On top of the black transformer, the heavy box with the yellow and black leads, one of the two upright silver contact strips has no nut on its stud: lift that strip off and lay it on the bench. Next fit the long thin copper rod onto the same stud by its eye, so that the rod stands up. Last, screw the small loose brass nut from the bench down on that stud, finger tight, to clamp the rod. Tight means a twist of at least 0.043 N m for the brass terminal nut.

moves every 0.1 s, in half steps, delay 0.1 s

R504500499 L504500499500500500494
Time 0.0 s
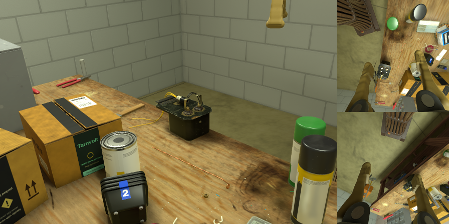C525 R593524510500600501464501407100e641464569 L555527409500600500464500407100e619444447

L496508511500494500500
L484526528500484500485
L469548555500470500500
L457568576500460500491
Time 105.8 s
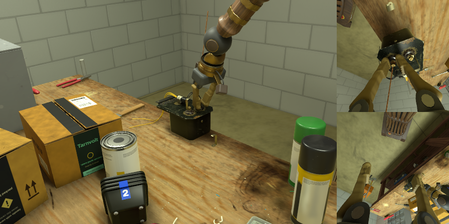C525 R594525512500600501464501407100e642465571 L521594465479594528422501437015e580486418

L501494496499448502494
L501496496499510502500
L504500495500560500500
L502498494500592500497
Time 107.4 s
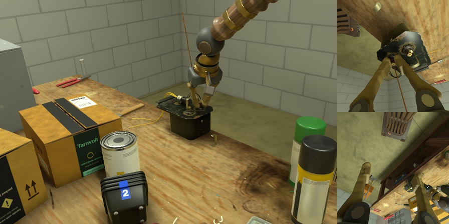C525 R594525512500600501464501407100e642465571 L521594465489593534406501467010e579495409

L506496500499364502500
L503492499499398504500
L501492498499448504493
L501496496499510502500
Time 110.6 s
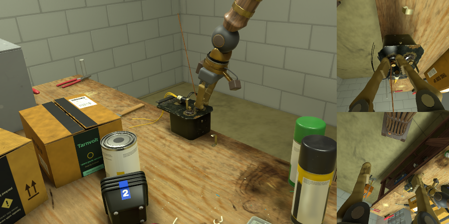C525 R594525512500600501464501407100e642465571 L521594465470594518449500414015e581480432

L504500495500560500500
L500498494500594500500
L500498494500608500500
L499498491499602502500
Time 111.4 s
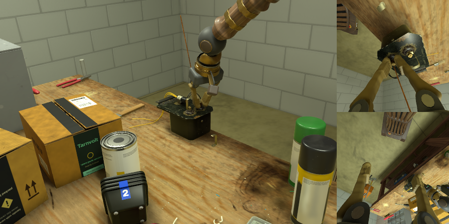C525 R594525512500600501464501407100e642465571 L521594465489594534406501466009e579496407

L505500497497412501500
L509498503497376501500
L508496503497366501500
L503492499499398504500
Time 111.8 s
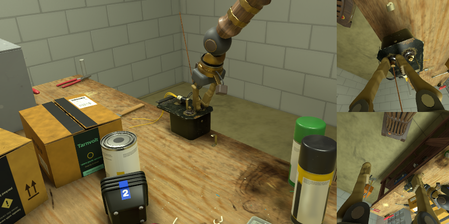C525 R594525511500600501464501407100e642465571 L521594465482594530417501445015e579488416

L501494496499446504493
L501496496499510502500
L502500494500560500500
L502498494500594500500
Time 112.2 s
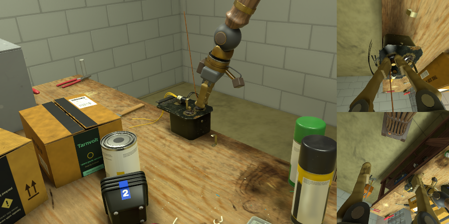C525 R594525512500600501464501407100e642465571 L521594465469594516454500411009e582479434

L500498494500608500500
L499498491501604503500
L499496491501588503500
L499496491501558503500
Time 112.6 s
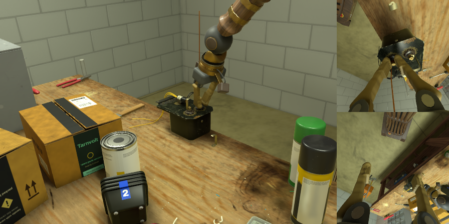C525 R594525511500600501464501407100e642465571 L521594465483594530415501447009e579491411

L501496492
hold
hold
L501496492499502502500
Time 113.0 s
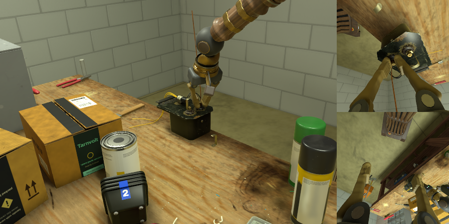C525 R594525512500600501464501407100e642465571 L521594465491593534405501470009e579498406

hold
hold
hold
hold
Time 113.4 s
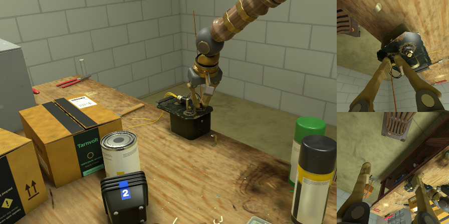C525 R594525512500600501464501407100e642465571 L521594465491593534404501471009e579498406

L504498495499454502506
L505500497497408501500
L506500500497370501500
L506496502499364502500
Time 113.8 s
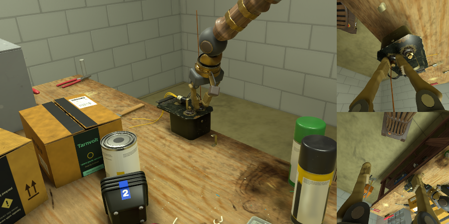C525 R594525511500600501464501407100e642465571 L521594465484594532412501453015e579493409

L503492499499398502500
L501494496499448502493
L503496497499510502500
L506500496500558500500
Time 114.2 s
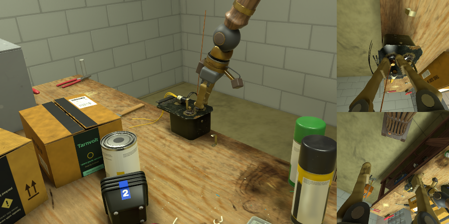C525 R594525512500600501464501407100e642465571 L521594465469594517453500412015e582480433

L502498494500592500500
L500498494500608500500
L499498491499604502500
L499496491501588503500
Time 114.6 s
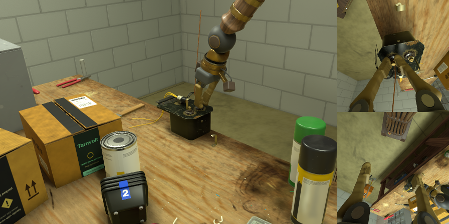C525 R594525511500600501464501407100e642465571 L521594465476594525429501429009e580488416

L501496492501558503500
L501496492501524503506
L502498494499468504500
L505498497499418504500
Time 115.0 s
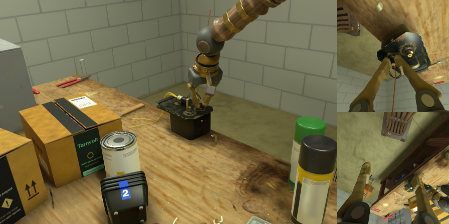C525 R594525512500600501464501407100e642465571 L521594465490593534405502469009e579498405

L506500500497378501500
L507500498500366500500
L503498497500396500500
L501494498499442502493
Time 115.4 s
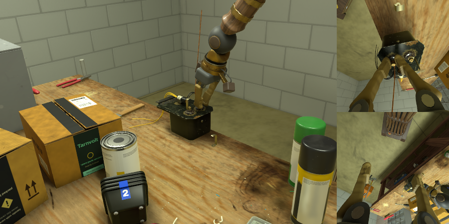C525 R594525512500600501464501407100e642465571 L521594465474594523435501424015e580484422

L503494497499506502500
L506498496500556500500
L502498494500590500500
L503498492500606500500
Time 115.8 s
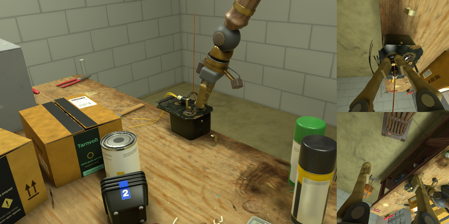C525 R594525512500600501464501407100e642465571 L521594465470594519446500416010e581481429

L501496492499604502497
L501494492501590503500
L501494490501562503500
L501494492501528503505
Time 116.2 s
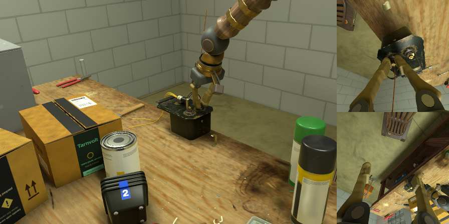C525 R594525512500600501464501407100e642465571 L521594465484594531412501452009e579495407

L502496494499474502500
L505496497497420501500
L509498503497382501500
L508498503497364501500
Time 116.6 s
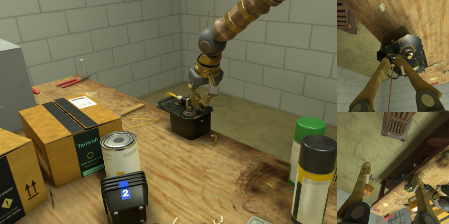C525 R594525511500600501464501407100e642465571 L521594465487594533408501461015e579495407

L504494499499390504500
L503494497499436504494
L503496497499498502500
L504498495500550500500
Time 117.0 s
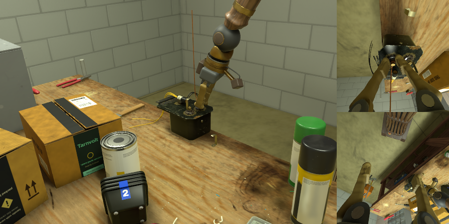C525 R594525512500600501464501407100e642465571 L521594465469594516454500411012e582480433

L502498494500588500500
L500498494502608501500
L501496492501606503497
L501496490501592503500
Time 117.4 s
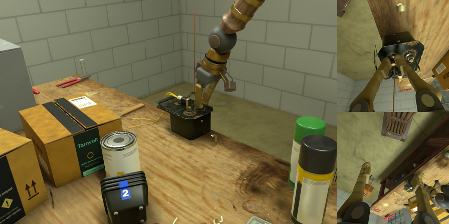C525 R594525511500600501464501407100e642465571 L521594465475594524431501428010e580487416

L501496490501564503500
L501496490501532503505
L503496492499478502500
L505498497497426501500
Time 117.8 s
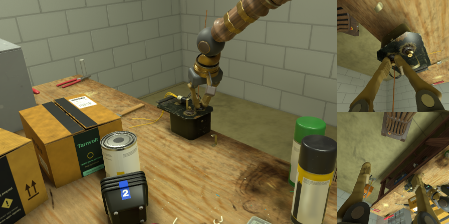C525 R594525512500600501464501407100e642465571 L521594465490593534405501469012e579499404

L507498504497386501500
L509498505497368501500
L506494500499386502500
L503494497499428502494
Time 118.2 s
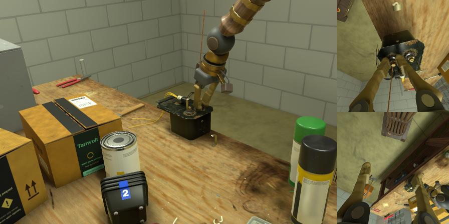C525 R594525512500600501464501407100e642465571 L521594465475594524431501427015e580486419

L503496497499488502500
L503498497500542500500
L502498494500582500500
L500498494502604501500
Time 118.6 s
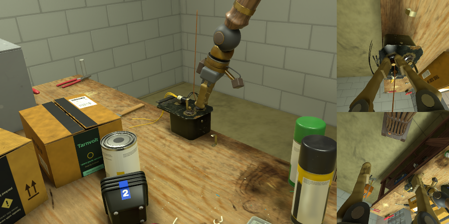C525 R594525512500600501464501407100e642465571 L521594465470594518449500414010e581481430

L499498491501606503497
L499496491501596503500
L499496491501570503500
L501496492501542503500
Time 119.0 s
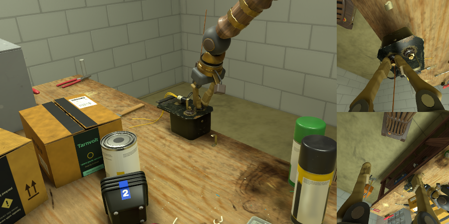C525 R594525512500600501464501407100e642465571 L521594465485594532411501454010e579495407

hold
hold
hold
hold
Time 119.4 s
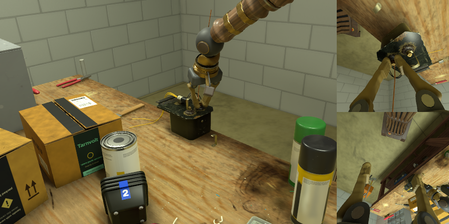C525 R594525512500600501464501407100e642465571 L521594465491593535404501471010e579500404

L502496494497458501505
L503498497497414501500
L506500500497380501500
L508498503499368502500
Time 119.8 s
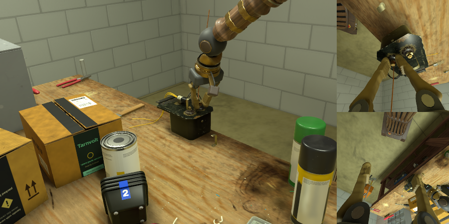C525 R594525511500600501464501407100e642465571 L521594465485594532411501455015e579496407

L507494498499392502500
L503494497499432502500
L503496497
hold
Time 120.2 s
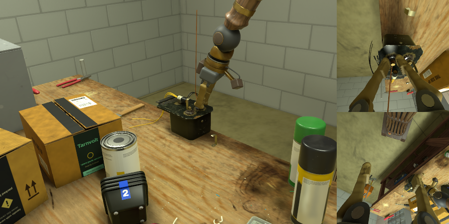C525 R594525512500600501464501407100e642465571 L521594465469593517454500411015e581480431

hold
hold
hold
hold
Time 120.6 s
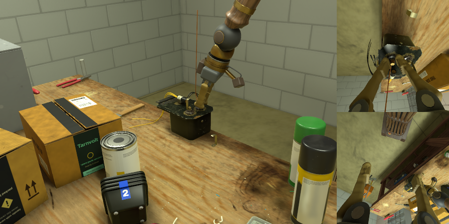C525 R594525512500600501464501407100e642465571 L521594465468594515458500409015e582480434

hold
L506502500500488500500
L508502501499484502493
L510504501499514502500
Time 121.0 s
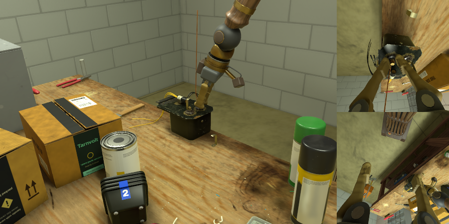C525 R594525512500600501464501407100e642465571 L521594465468593515459500409015e582479434

L509502499500556500500
L504502499500596500500
L503500497500612500500
L502500494499608502500
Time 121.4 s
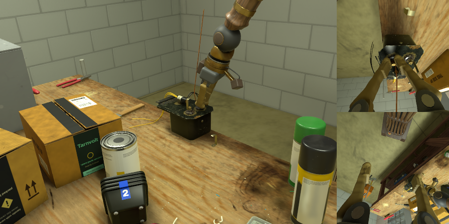C525 R594525512500600501464501407100e642465571 L522594465472594521441500419009e580482425

L500498494501594503500
L500498494501562503500
L502498494501526503506
L503498497499472502500e489506532
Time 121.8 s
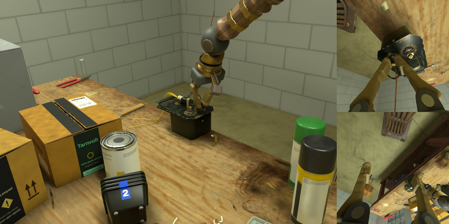C525 R594525512500600501464501407100e642465571 L521594465487594533408501461009e579497405

L506500500499424502500
L509500505499390502500
L509498505500372500500
L506494502499380502500
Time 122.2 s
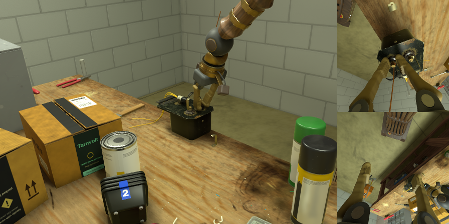C525 R594525511500600501464501407100e642465571 L522595465478593528423500437015e579490412

L503494499499418502500
L503496499499470502493
L504498499500530500500
L505500497500576500500
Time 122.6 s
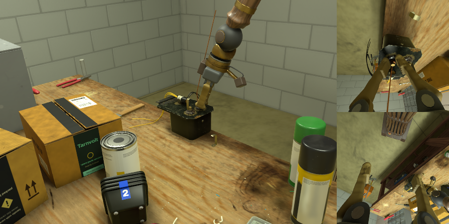C525 R594525512500600501464501407100e642465571 L522594466467593513464500407015e582479437

L502498494499606502500
L500496494499614502500
L501496492499606502500
L501496492501584503500
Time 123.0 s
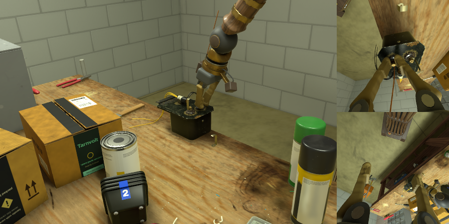C525 R594525511500600501464501407100e642465571 L522594466477594526425501433009e579489414

L501496492501552503500
hold
hold
hold
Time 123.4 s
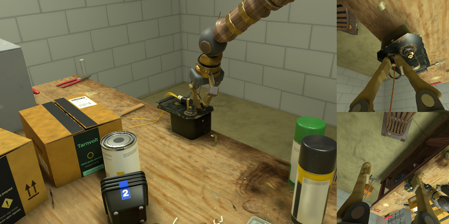C525 R594525512500600501464501407100e642465571 L521594465488593534406501465009e579499404

hold
L504496495499460502506
L505498497499418502500
L508498503499384502500
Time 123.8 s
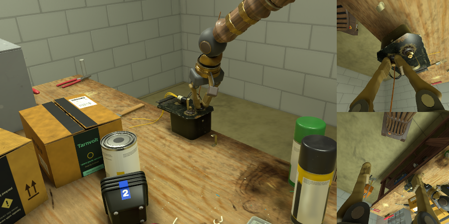C525 R594525512500600501464501407100e642465571 L521594465488593534406501465010e579499404

L509498505498370499500
L506494502499382502500
L504494499499418502500
L504496499499472502493
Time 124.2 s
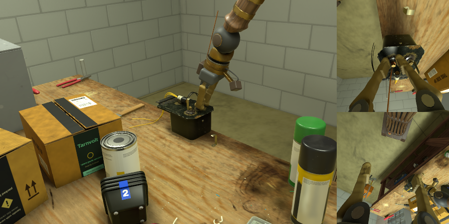C525 R594525512500600501464501407100e642465571 L522595466470594518450501413015e581482429

L507500498500530500500
L505500497500576500500
L501498496499604502500
L498494493501612503500
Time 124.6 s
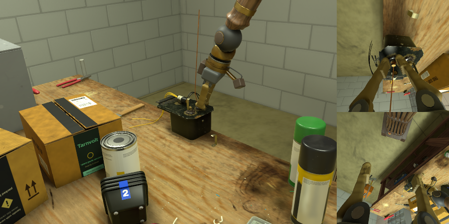C525 R594525512500600501464501407100e642465571 L522595466470594518450500414015e581481429

L497492491501604503500
L501492492501584503500
L501492492501552503500
L502492494501510503504
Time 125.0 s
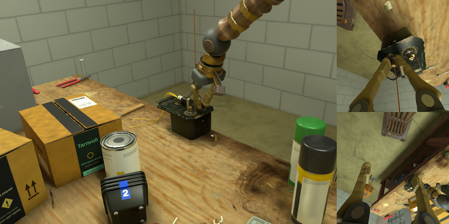C525 R594525512500600501464501407100e642465571 L521595465485594532410501456010e579497405

L504494499499456502500e489494539
L509498503499414502500
L510500508499386502500
L511500506500376500500
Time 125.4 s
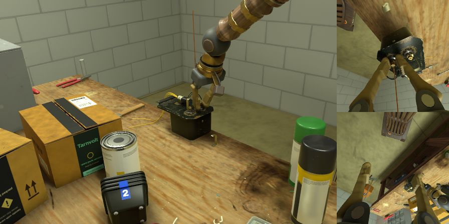C525 R594525511500600501464501407100e642465571 L521595465481593530416500446015e580495406

L508496503499388502500
L506494500499424502500
L504496499499478502494
L504498499500536500500
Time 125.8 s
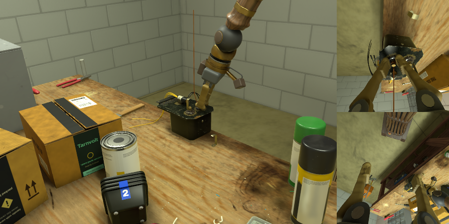C525 R594525512500600501464501407100e642465571 L522594465467593514462500408015e582480434

L505500497500580500500
L503498497500608500500
L502496494499612502500
L500496494501604503497
